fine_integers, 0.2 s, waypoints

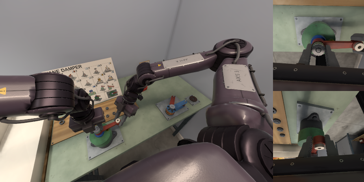R 357 -46 124, -22 58 -79, -93 -36 0, 29. L 351 58 151, 0 0 -100, -7 -100 0, 31. Base. Camera 127 -36 571, 62 -30 -73, -44 -90 0
35665,-4568,12395,-21941,15143,7606,2947,35075,5757,15137,31387,-1030,-51,3090,0,0,0

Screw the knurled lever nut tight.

35672,-4587,12392,-21938,15143,7601,2944,35010,5772,15086,30289,-8325,-75,0,6,-11,-1
